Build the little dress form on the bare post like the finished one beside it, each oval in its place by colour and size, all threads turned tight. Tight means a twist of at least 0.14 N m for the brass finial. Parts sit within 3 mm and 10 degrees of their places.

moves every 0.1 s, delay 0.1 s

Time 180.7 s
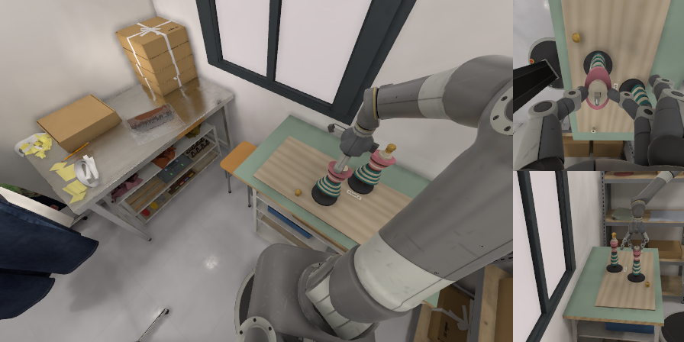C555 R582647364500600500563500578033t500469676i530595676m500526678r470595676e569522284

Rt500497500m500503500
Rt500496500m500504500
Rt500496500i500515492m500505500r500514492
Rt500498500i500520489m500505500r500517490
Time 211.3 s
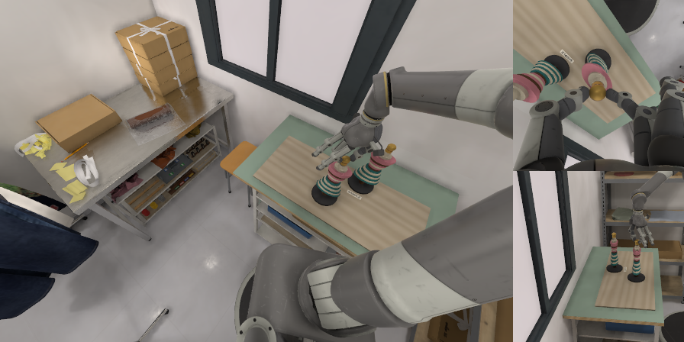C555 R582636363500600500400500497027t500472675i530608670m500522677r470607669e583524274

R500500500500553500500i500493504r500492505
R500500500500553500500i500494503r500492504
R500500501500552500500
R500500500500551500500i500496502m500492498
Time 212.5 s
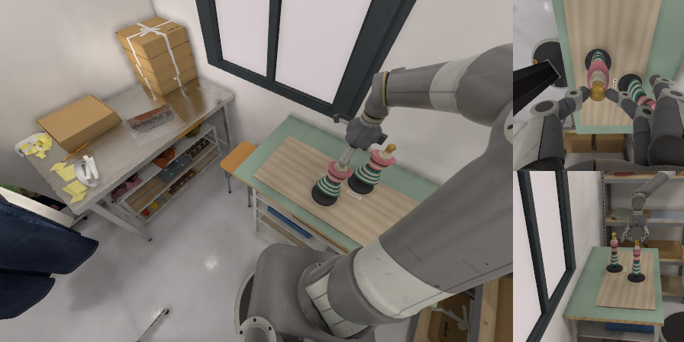C555 R582636363500600500572500569027t500472675i530596676m500523677r470594676e566519278

R499500501500549500500
R499500500500548500500e498500500
R499500500500548500500
R500501500500549500500t500507499i500499500m500490497
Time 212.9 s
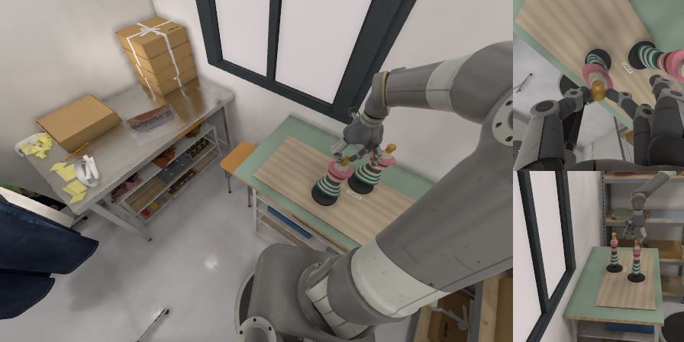C555 R583636363500600500600500501027t500473675i530596676m500523677r470594676e563519279

R500501500500549500500
R499500500501548500500
R500501500500548500500
R499501500500549500500
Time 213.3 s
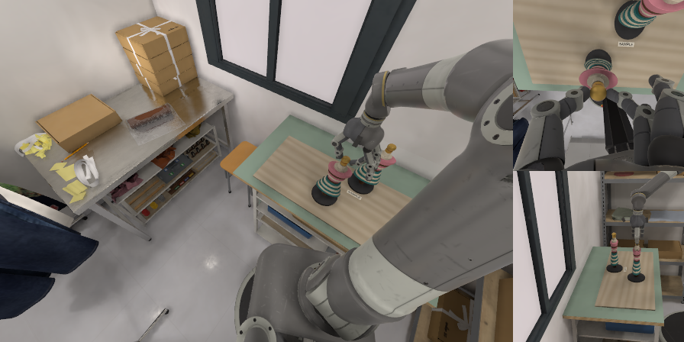C555 R582636363500600500573500432027t500474676i530595676m500523677r470594676e561518279

R499501500500549500500
R499501500500549500500
R499501500500547500500
R499501500500541500500
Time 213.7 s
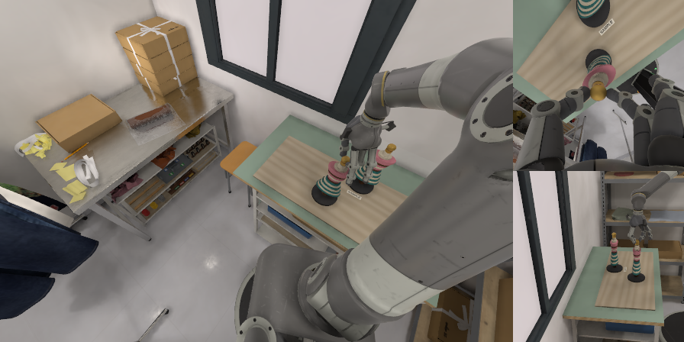C555 R582636363500600500507500400027t500474676i530595676m500524677r470594676e559518280

R499501500500532500500t500504499m500492498e502500500
R499501500500518500500t500501500m500498500
R500501500500506500500t500499500m500501500
Rt500498500m500502500
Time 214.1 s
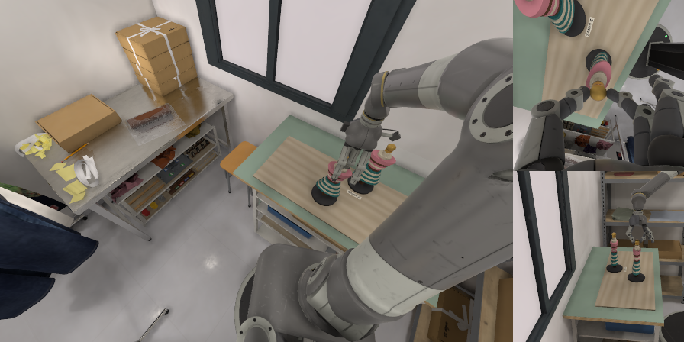C555 R582636363500600500467500406028t500473676i530595676m500525678r470594676e559518280

Rt500497500m500503500
hold
hold
R500500499500486500500t500497500i500514493m500503500r500514493
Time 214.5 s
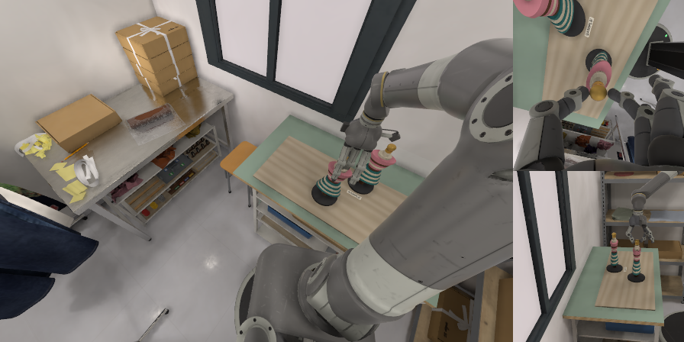C555 R582636363500600500467500406033t500470676i530595676m500527678r470594676e559518280

R500500499500471500500i500520489m500503500r500520489
R501500500500461500500i500519488r500520488
R501500500500454500500i500515490r500516489
R501500500500451500500t500499500i500511491r500512491
